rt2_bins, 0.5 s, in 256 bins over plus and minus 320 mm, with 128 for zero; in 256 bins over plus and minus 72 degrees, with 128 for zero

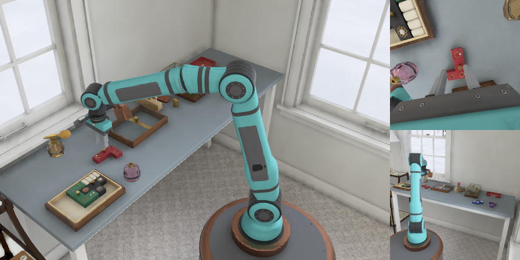R 489 550 854, -1 0 -100, 92 40 0, 40. Base. Camera -862 846 1956, 70 -38 -61, -46 -89 2

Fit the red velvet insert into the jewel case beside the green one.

0 131 126 125 128 128 128 163 128 128 128
